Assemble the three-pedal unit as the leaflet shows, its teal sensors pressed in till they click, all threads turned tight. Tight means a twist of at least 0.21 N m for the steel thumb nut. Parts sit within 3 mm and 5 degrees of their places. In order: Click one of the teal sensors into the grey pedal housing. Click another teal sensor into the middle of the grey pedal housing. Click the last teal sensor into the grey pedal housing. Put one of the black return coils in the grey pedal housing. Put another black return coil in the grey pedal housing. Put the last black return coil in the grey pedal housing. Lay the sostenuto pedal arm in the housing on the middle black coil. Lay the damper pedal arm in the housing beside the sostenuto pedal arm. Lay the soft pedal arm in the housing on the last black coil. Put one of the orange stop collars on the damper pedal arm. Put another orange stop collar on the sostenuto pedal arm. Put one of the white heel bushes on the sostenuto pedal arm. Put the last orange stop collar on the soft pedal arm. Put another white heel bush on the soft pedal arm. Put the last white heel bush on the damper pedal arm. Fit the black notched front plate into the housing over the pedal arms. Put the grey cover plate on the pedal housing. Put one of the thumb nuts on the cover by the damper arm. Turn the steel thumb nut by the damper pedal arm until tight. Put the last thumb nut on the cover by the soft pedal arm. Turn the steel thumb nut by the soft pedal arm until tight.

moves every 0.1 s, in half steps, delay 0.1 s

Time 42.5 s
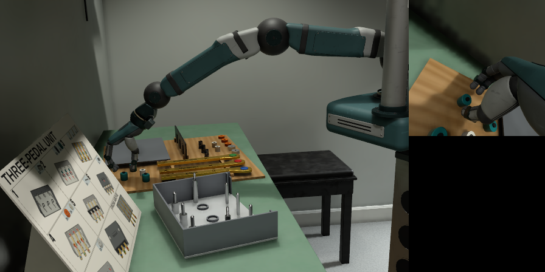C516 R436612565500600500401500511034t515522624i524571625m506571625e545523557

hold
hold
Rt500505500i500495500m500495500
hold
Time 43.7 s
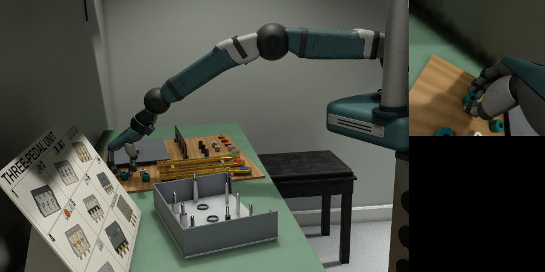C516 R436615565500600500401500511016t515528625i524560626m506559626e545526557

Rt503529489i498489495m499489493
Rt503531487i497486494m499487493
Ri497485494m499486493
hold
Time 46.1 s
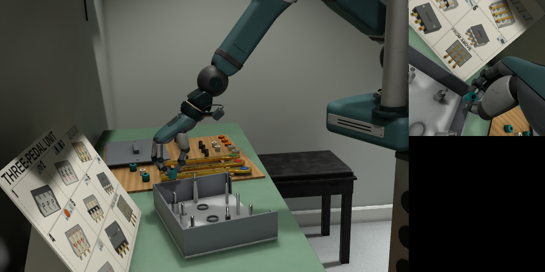C516 R478596512500600500402500478012t515533624i524560625m505559625e566482536

R570500407500480500500
R570500407500480500500
R570504407500480500500
R566512411500480498500
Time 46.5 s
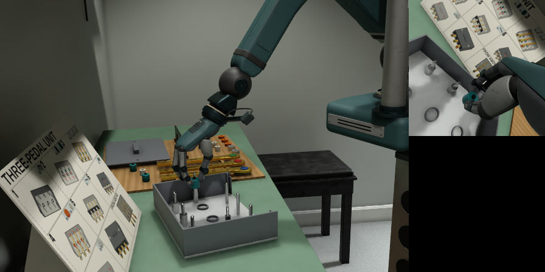C516 R492596494499600500406500465012t515533624i524560625m505559625e572478528

R561524420500482498500
R550536433500486498500
R539546449500488500500
R526554466
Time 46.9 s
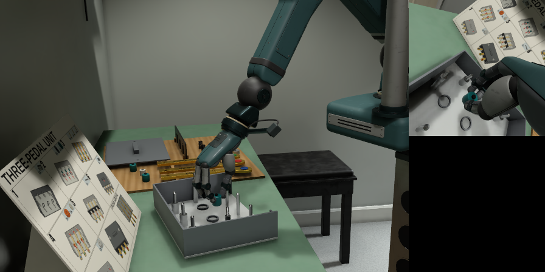C516 R504603478500600501412501453012t515533624i524560625m505559625e574479519

R515554481498496500500
R507536489t503528489i497483493
R504514496
hold
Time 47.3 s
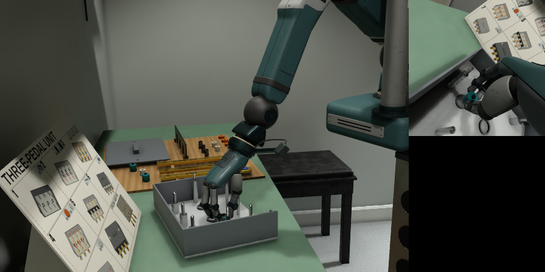C516 R506611476500600500413500452012t515532624i524560625m505559625e571484516

hold
R498508500498502502500
R498516498496502504500
R500522500496502504500
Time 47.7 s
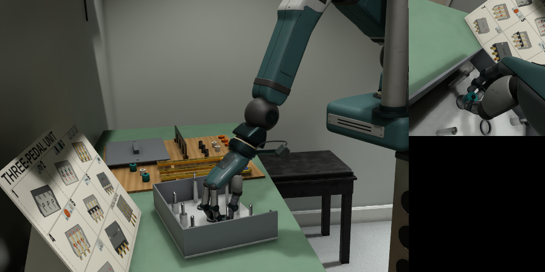C516 R506613475499600499412498452012t515532624i524560625m505559625e570485516

R500518500
hold
R500502500
hold
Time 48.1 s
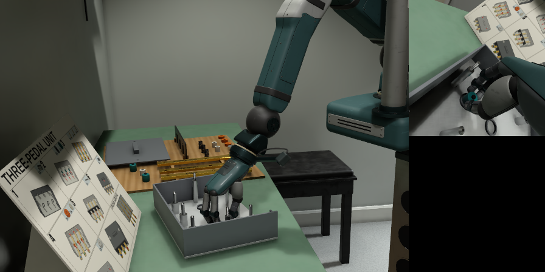C516 R506615475498600498412497453012t515532624i524560625m505559625e569487515

hold
R500506500
R500512500
R500516500
R502522500
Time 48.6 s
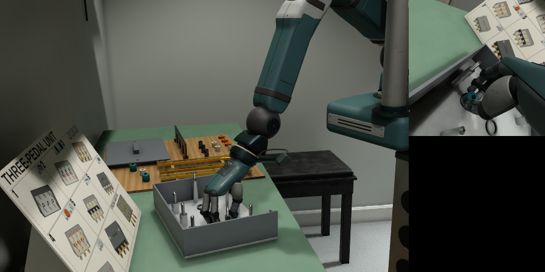C516 R506615475498600497412497453012t515532624i524560625m505559625e569487515

hold
Rt504528488i497485495
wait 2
R502512500
R502506500
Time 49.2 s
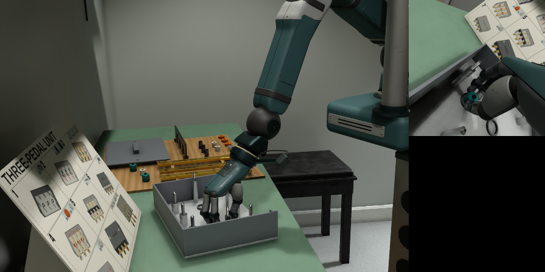C516 R506616475497600497412496453012t515532624i525560625m505559624e569488515

R502498500
R502494500
R502494500
hold
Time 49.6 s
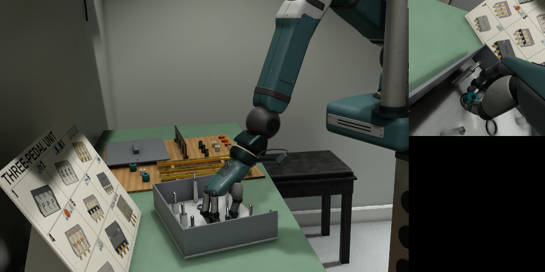C516 R506615475498600498412497453012t515532624i525560626m505559625e569487515

R502494500
hold
Rt503522492i497488496m500489495
Rt501508498i499496499m500496499
Rt500499500i500501500m500501500
Rt500497500i500503500m500503500
Rt500495499i500505499m500505499
Rt500492500i500509499m500509499
